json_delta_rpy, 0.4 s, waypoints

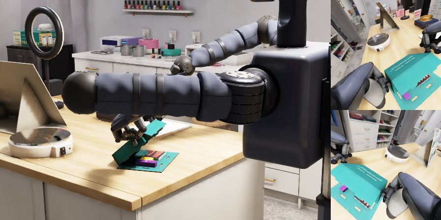R 551 -86 85, -21 25 -94, 87 49 -6, 0, tips 21 44 80, 18 46 124, 6 43 74, -10 40 67, -22 39 60. L 490 85 84, -1 -33 -94, -99 -16 6, 0, tips 21 -44 80, 18 -45 124, 6 -43 74, -10 -40 66, -22 -39 60. Base. Camera -500 1237 538, 59 -78 -23, -80 -60 -2

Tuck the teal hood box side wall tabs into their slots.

{"right": {"position": {"x": -19.1, "y": -0.2, "z": -33.2}, "rotation": {"roll": -5.1, "pitch": -6.1, "yaw": -3.0}, "thumb": {"thumb_x": 0.3, "thumb_y": 0.9, "thumb_z": 0.6}, "index": {"index_x": -0.6, "index_y": 2.9, "index_z": 1.0}, "middle": {"middle_x": 0.5, "middle_y": 0.2, "middle_z": 0.0}, "ring": {"ring_x": 0.0, "ring_y": 0.0, "ring_z": 0.1}, "little": {"little_x": 0.3, "little_y": -0.1, "little_z": 0.5}}, "left": {"position": {"x": -14.6, "y": -11.4, "z": -32.5}, "rotation": {"roll": 7.7, "pitch": -1.7, "yaw": 3.3}, "thumb": {"thumb_x": -0.2, "thumb_y": -0.6, "thumb_z": -0.2}, "index": {"index_x": -0.9, "index_y": -3.1, "index_z": 0.8}, "middle": {"middle_x": -0.3, "middle_y": -0.2, "middle_z": -0.6}, "ring": {"ring_x": -0.1, "ring_y": 0.1, "ring_z": 0.4}, "little": {"little_x": -0.1, "little_y": 0.4, "little_z": 0.2}}, "base": {"forward": -0.1, "left": 0.0, "turn_left": 0.0}}
